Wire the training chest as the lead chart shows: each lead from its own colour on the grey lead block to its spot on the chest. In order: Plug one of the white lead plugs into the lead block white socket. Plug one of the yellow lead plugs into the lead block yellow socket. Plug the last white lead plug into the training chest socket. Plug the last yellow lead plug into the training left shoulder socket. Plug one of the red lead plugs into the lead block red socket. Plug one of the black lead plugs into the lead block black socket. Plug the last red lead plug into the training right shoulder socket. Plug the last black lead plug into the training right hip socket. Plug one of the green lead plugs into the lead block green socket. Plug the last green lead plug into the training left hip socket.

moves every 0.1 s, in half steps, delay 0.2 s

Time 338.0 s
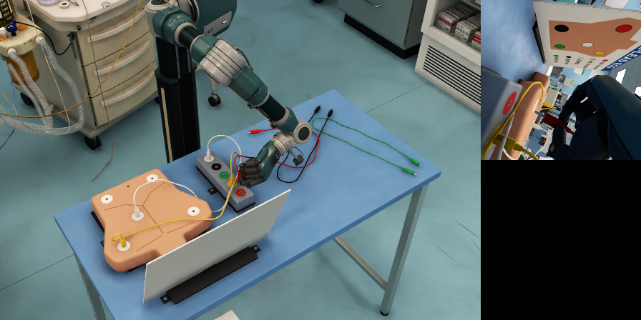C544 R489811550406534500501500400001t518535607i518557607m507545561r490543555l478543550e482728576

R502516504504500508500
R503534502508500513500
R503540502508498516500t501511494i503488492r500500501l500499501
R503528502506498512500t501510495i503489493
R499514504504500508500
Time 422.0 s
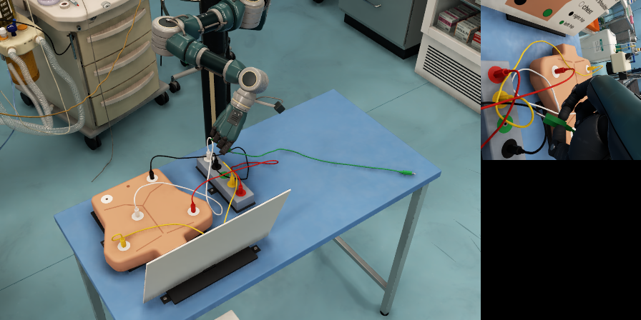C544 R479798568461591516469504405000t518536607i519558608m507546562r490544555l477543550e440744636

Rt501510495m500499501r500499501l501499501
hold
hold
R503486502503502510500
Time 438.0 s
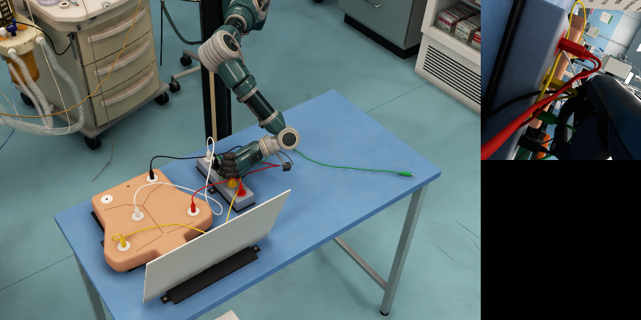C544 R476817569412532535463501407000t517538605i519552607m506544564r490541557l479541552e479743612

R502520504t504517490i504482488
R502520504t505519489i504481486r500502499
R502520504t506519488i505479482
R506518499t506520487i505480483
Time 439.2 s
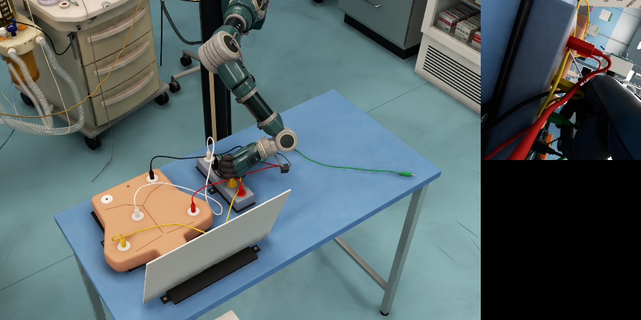C544 R474820570413534535463500407000t512546603i520548607m506545562r490543556l478541551e480745612

R516512505t510517488
R516510502
R514504501
R514502501
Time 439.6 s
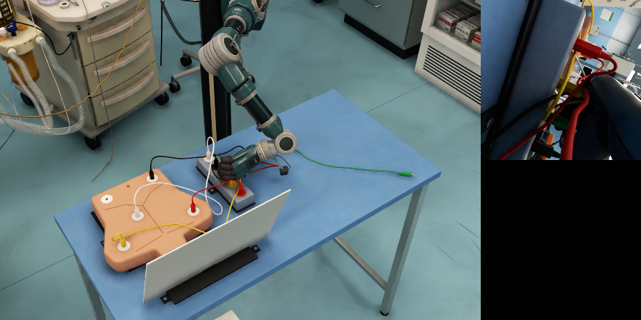C544 R474821570413533536462500407000t511549603i520544606m506545562r490543556l478541551e480745612

R514502501t510516487
hold
hold
hold
hold
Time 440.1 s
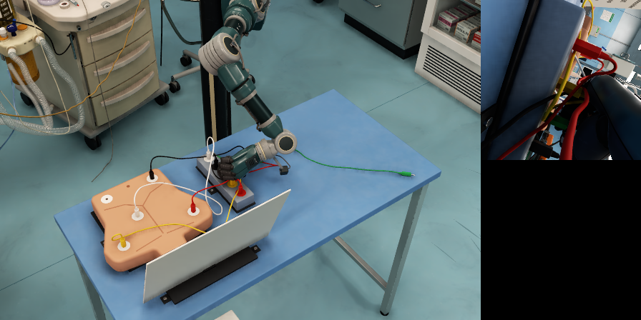C544 R474821570412533535463501407000t511550603i520544606m506545562r490543556l478541551e480745612

hold
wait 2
R516512502
R518522503
R516526505
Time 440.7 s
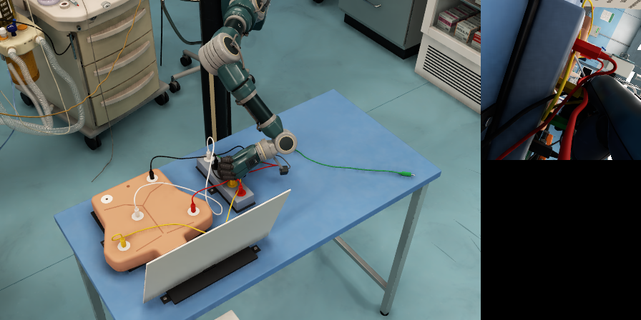C544 R474821570412533536463501407000t511550603i520544606m506545562r490543556l478541551e480745612

R515528503
R516528502
R517528500
R522528501t511515488i504485484
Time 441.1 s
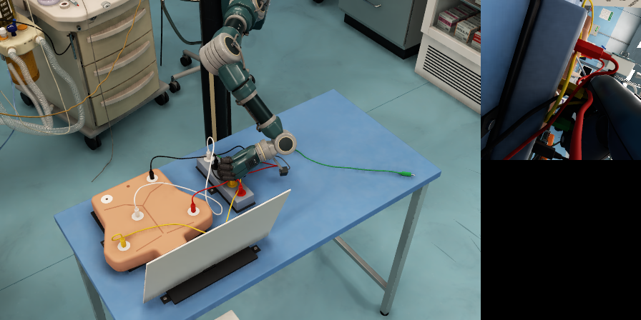C544 R474822570413534535462499407000t511551602i521543606m506546561r490543556l478541551e480746612

R524526501
R528528503
R528528506
R527528507
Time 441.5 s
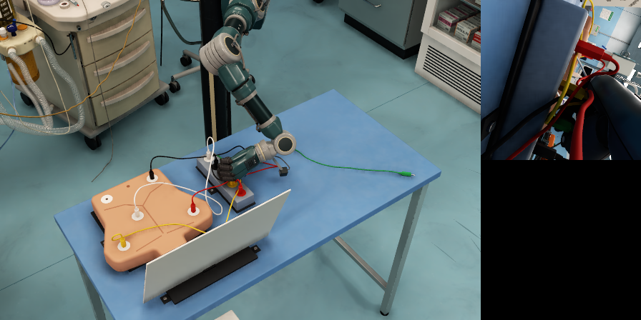C544 R474822569413534535462499407000t510551602i521543606m506546561r490543556l478541551e481746612

R527528510
R523528512
R522528514
R519528511
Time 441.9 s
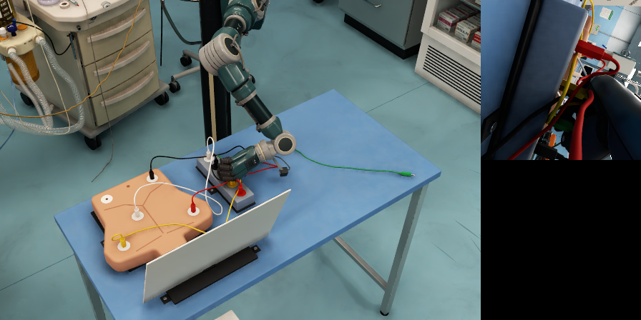C544 R474822570413535536462499408000t510552602i521543606m506546560r490543556l478541551e481747612

R517528510
R518528509
R522526507
R522518504
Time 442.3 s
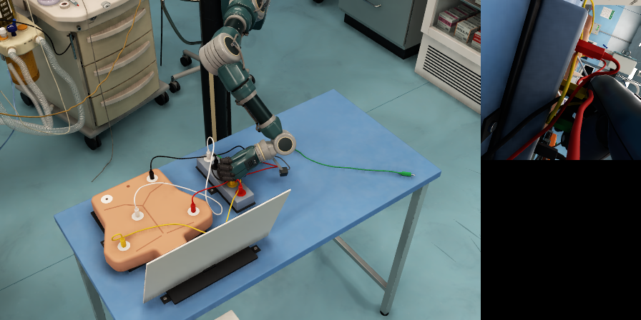C544 R474822570414535536462499408000t510552602i521543606m506546560r490543556l478541551e480746612

R520510503
R519508501
hold
hold
hold
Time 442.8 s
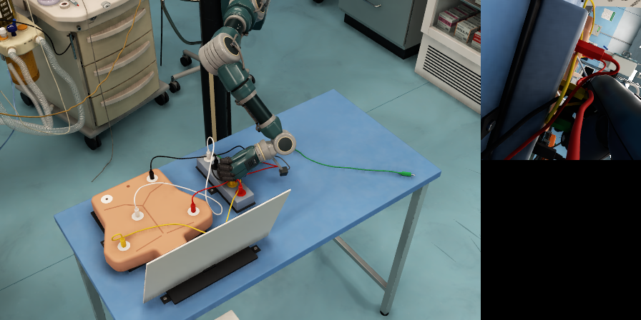C544 R474822569413534536462500407000t511552602i521542606m506546561r490543556l478541551e480746612

R519518504t511514488
R521528505
R520532507
R517534507
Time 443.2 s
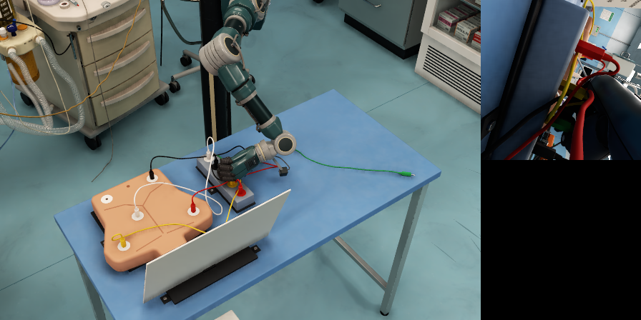C544 R474822569413534535462500407000t511552602i521542606m506546561r490543556l478541551e480746612

R518534506
R520534503
R523534502
R528534503
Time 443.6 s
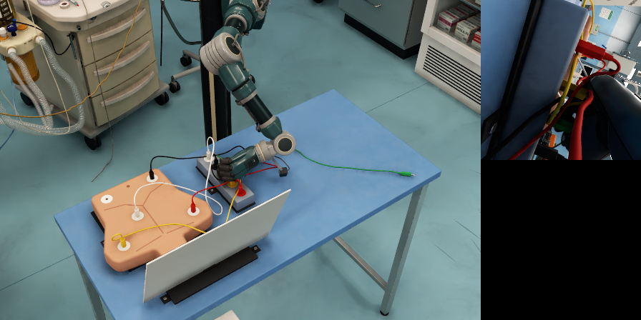C544 R473823569413535535462498408000t510552602i521542605m506546560r490543556l478541551e481746612

R529534504
R531534505
R530534510
R529534511
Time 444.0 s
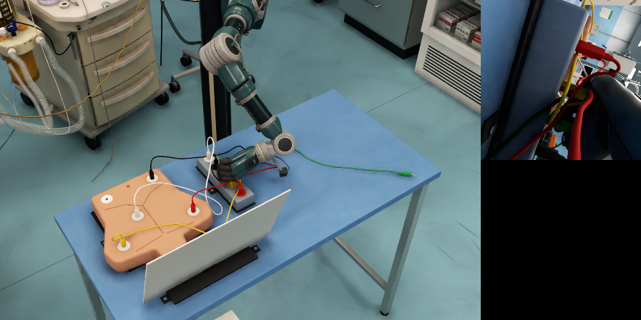C544 R473823569413535535462498408000t510553602i521542605m506546560r490543556l478541551e481747612

R525532513
R524534515
R522532514
R519532511
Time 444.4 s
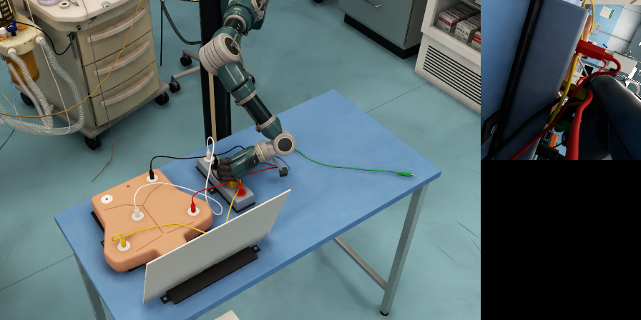C544 R473823570414536536461498408000t510553602i521542605m506546560r490543556l478541551e481746612

R520532510
R524532508
R524522505
R522510504
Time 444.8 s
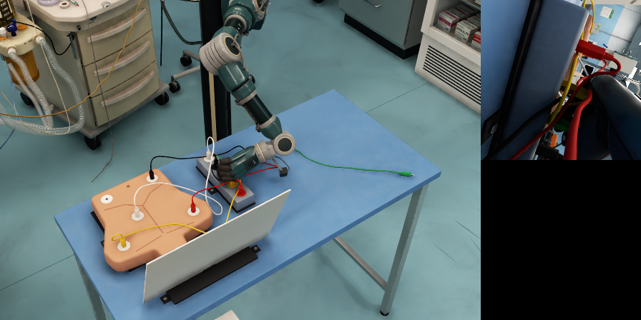C544 R473823570414536536461498408000t510553602i521542605m506546560r490543556l478541551e481746612

R520508503
hold
hold
R519510504t511514488i504486485
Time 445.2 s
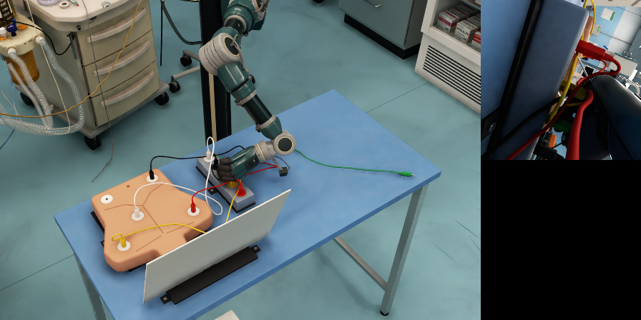C544 R473822569413535536462500407000t510553602i521542605m506546561r490543556l478541551e480746612

R519508504t509508492i503492490m500500502r500500501l500500501
R519506504t507493500i499507499m500498506r500500503l501499503
Rt506479504i497521503m500498511r500499506l501498507
R519506504t504476505i497522502m500498508r500498508l500499504
R518506503i497523501m500499508r500498506
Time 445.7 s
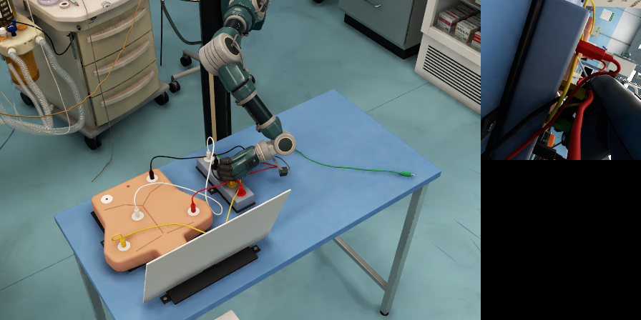C544 R474822569413534536462500407000t510552602i520543606m506545562r490543557l478541552e480745612

Rt508487502i498514499m500500505l500500502
Rt506496499i499509499m499501508r500500502
Rt503499499m499501507r500500501
Rt501502499i500501500l500500501
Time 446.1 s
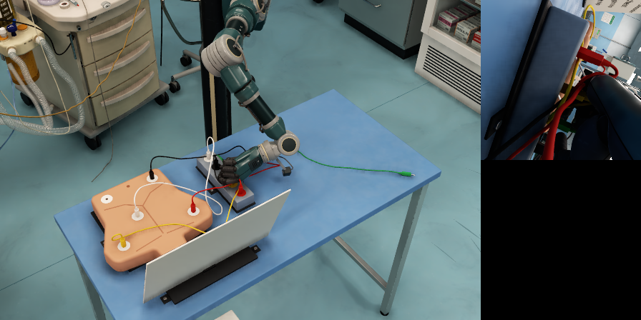C544 R476823569412533535463501407013t514528608i517569607m507543572r490540565l478540557e481746612

Ri500498500
Ri500497501m500500502
Ri500496501m500500501l501499501
Ri501496501
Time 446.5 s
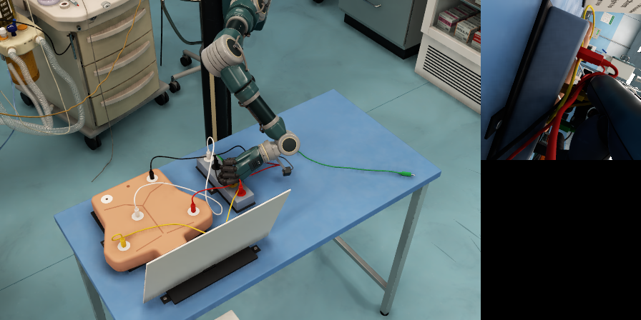C544 R476823569412533535463501407015t517528607i517572607m506544578r490540566l478540559e481746612

Ri501495500
Rm500500499
Ri500496499
Rm501500498
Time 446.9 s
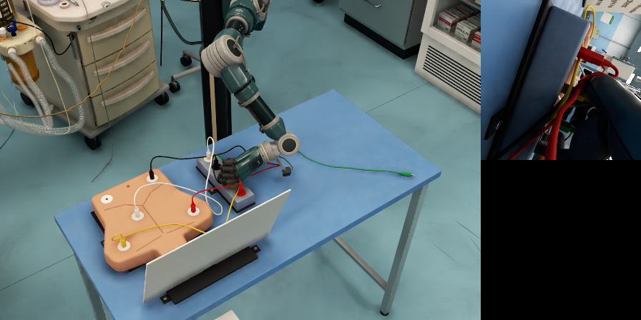C544 R476823569412533535463501407012t517529607i518568608m506544579r490540566l479539560e481746612

Rt500501500i500497500m501500496
R502496504t500501499i500498499
R505494504t500504498i501495498m500499497r500500498l500501498
R506494502t500501500i500501500r500499500l500501500
R506496502i500501501r500500501
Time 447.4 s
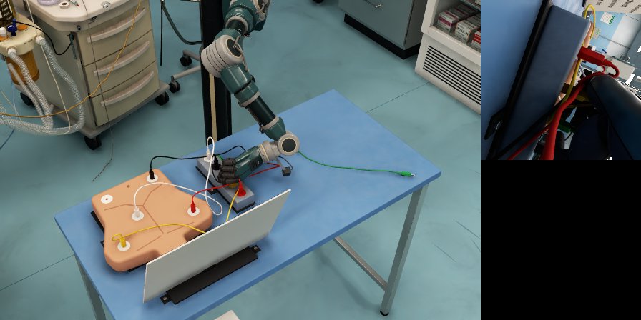C544 R476823569412532535463502407010t517529607i518564608m507544575r490540566l479539560e481746612

Ri499503502m499500500r500500501l500500501
Rt500499500
hold
hold
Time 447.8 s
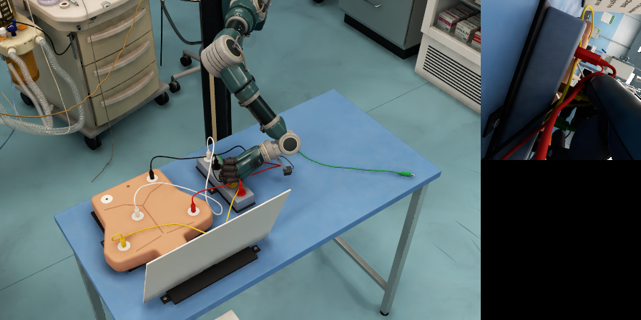C544 R477822569412532535463502407009t517530606i517564608m506544574r490540566l479540559e481746612

Rt500505500i501494499
hold
Rt500504500
Rt500498500i500495500
Rt501502498i501495498r500500499
Rt502512493i503487492m501500497r500500497l500500498
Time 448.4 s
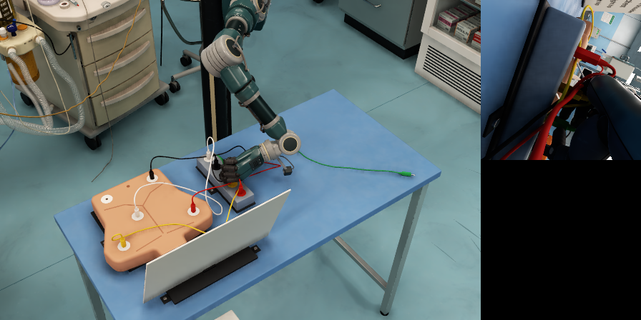C544 R477822569412533535463502407003t517534607i518560608m506544574r490540566l479540559e481746612

Rt503522487i505480485
Rt503523486i504479485m500500497r500500497l501500497
Rm500500497r500500497
Rm500500497r500500497l501501498
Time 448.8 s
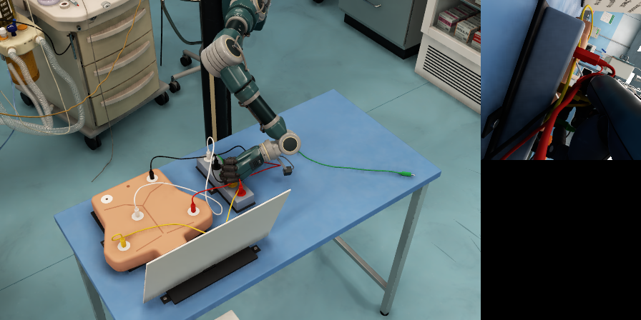C544 R477822569412533535463501407001t518535605i520558607m506544572r490540564l478540558e481746612

Ri505479485m500500497r500500497l500500498
Rt503522486m500500497r500500497l500500498
hold
Ri505478485m500500497r500501497l500501498
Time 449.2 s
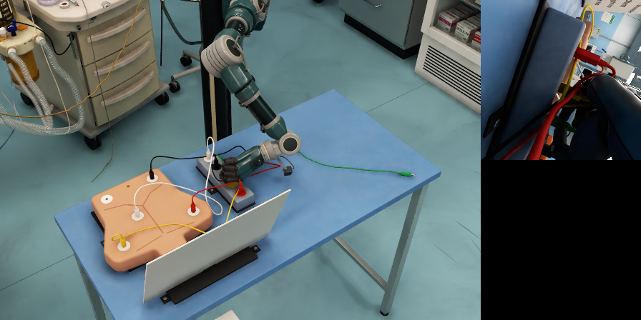C544 R477822569412533535463502407000t517536605i518557607m506544569r490540561l479540555e481746612

hold
R500498503
R502494504t503523485m500500497r499501499l500501498
R502492504
R500490503
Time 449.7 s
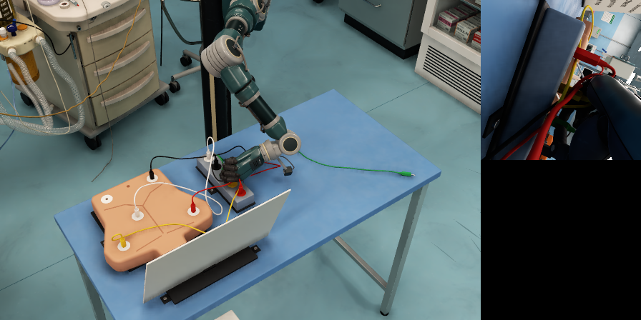C544 R477822569412533536463502407000t517536606i518557608m507545566r490541557l478541553e481746612

R500486503i505477483m500500498r500502499
R500484503
hold
R499488504
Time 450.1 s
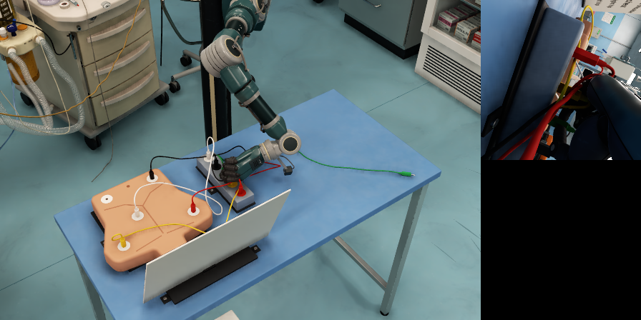C544 R477821569412533536463502407000t518536606i519557608m507545564r490542556l478542551e481746612

hold
hold
hold
R500498503
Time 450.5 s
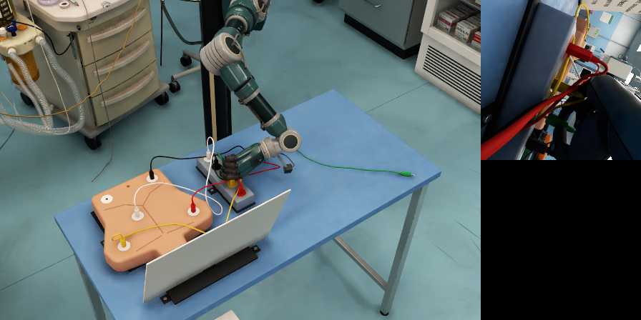C544 R477819570412532535463501407000t518536606i519557609m507545563r490543556l478542551e480745612

R500494503
hold
R499494502
R494496505
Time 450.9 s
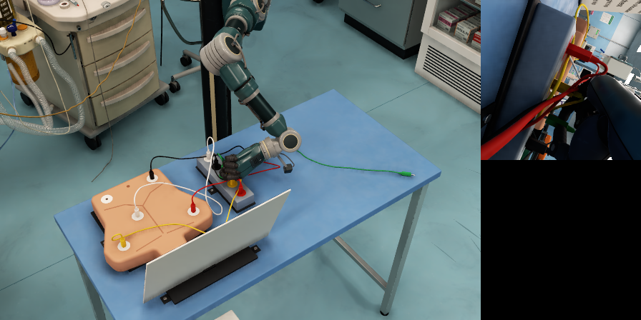C544 R477819570412532535464502407000t517536606i519557609m507545563r490543556l478542551e480745612

R487498508
R484498511
R488498513
R495498514
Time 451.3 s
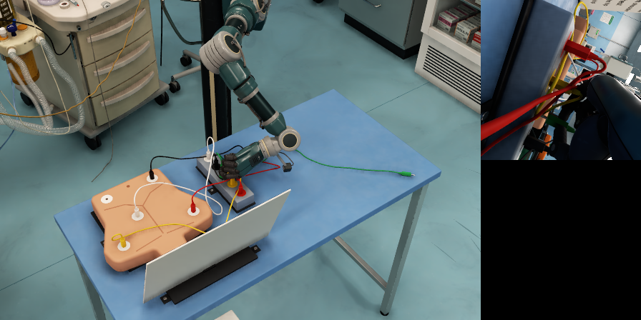C544 R476819570412532535464502407000t517536606i519557609m507545563r490543556l478542551e480743612

R501498516
R506498512
R511498508
R512500501
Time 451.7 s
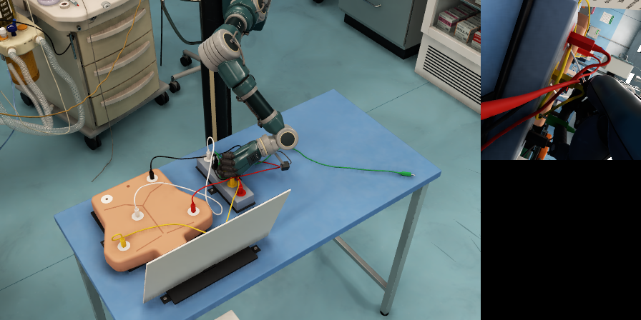C544 R475819572412532535464502407000t517536606i519557609m507545563r490543556l478542551e479742613

R510500493
R508500489
R507500488
hold
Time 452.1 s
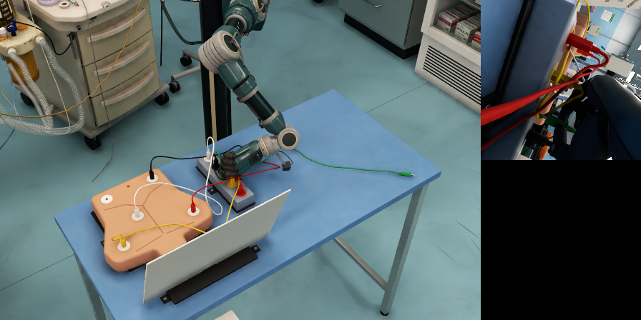C544 R476818571412532536462501407000t517536606i519557609m507545563r490543556l478542551e479743612

hold
R499498502
hold
hold
hold
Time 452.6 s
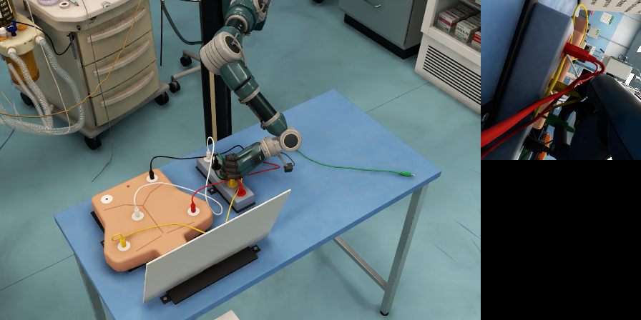C544 R477818570412532535464502407000t517536606i519557609m507545563r490543556l478542551e480744612

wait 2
R499500502
R499502502
R498506503
R498508503
R499506502
hold
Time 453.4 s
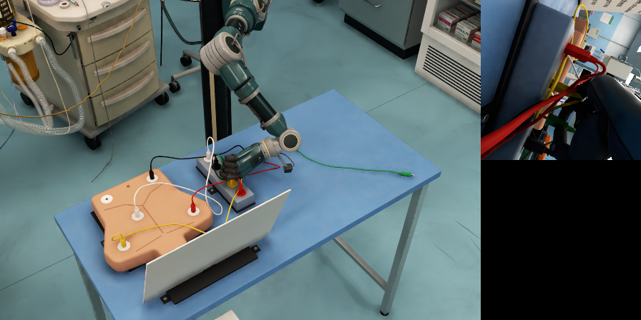C544 R477819569412532535464502407000t517536606i519557609m507545563r490543556l478542551e480744612

R500502503
hold
hold
R502504504
R503506502
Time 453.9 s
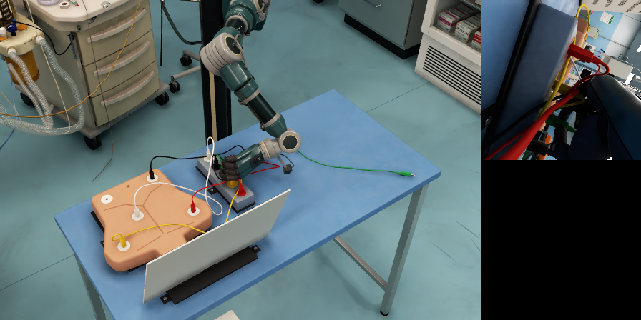C544 R477820569412532535463501407000t517536606i519557609m507545563r490543556l478542551e481745612

R503508502
R505510504
hold
hold
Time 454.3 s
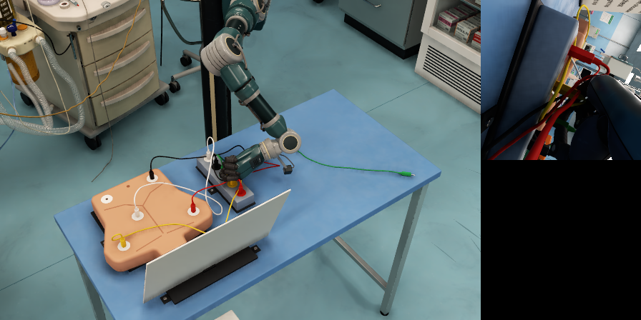C544 R477820569412532535463501407000t516537606i519557609m507545563r490543556l478542551e481746612

R502506504
hold
R500500503500500500500
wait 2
R500500503
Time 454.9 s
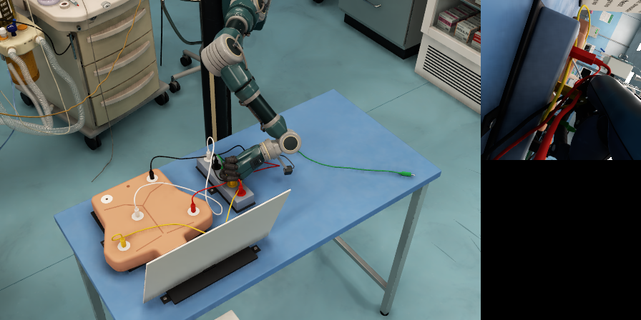C544 R477821569412533535463500407000t516536606i518557609m507545563r490543556l478542551e481746612

R500498503500500500500
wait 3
Rt504523484i505476482
R500500503t504520486i505479484m500499501r500500501l500500501
R502504504503498500500t502510495i502490492m500499505r500498504l500500503
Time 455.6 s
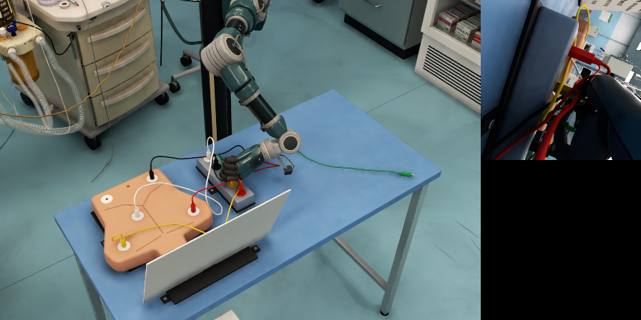C544 R477821569412533535463500407000t517536606i519557609m507545563r490543556l478542551e481745612

Rt501498499i500502497m500498508r500498508l500499505
R502504504t501494501i500506499m500500506r500498508l501498504
R503504502502500501500t501493501i499506499m500500505l500499503
Ri499506500m499500504r500499503
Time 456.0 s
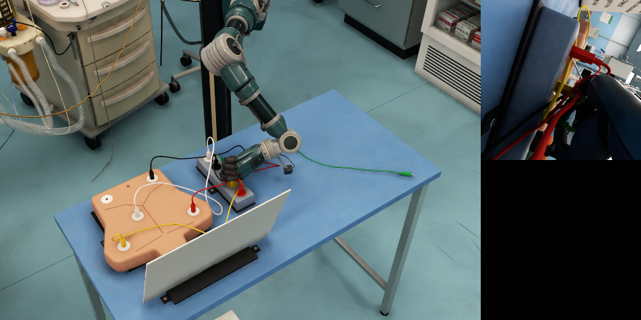C544 R477821569412533535464501407001t517536605i518559607m507543569r490541562l478541555e481745612

R500502503t500498500i499504500m499500507l500500502
Rr500500501
hold
R499500502i500499501l501500501
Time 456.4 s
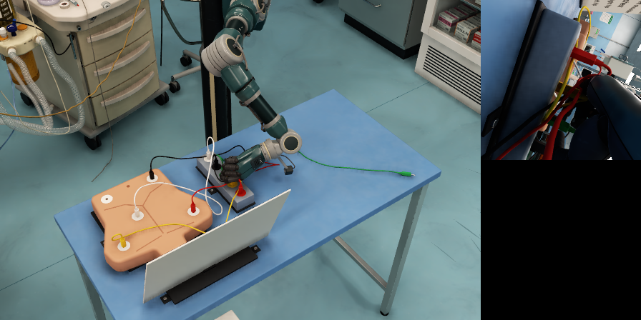C544 R478821569412533535463501407010t518530607i517566607m506543575r490540566l478540557e481746612

R499498502499500494500
R499496502496500485500i500498500
R498492503493500475500t500501500i500497499l500499501
R498490503490500470500m501500500
R498490503490500470500m500500499
